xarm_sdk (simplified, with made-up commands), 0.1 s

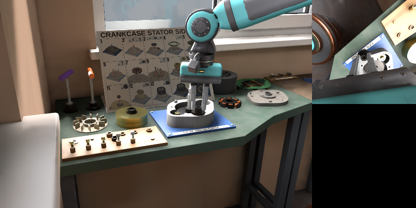R 601 -89 92, 1 1 -100, 100 0 1, 19. Base. Camera 611 690 396, 14 -92 -36, -99 -14 -1
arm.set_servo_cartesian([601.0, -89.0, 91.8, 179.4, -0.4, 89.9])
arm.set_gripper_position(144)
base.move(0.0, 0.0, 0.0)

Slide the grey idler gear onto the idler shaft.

arm.set_servo_cartesian([574.8, -138.7, 96.1, 180.0, -0.2, 88.6])
arm.set_gripper_position(0)
base.move(-0.1, 0.0, 0.0)
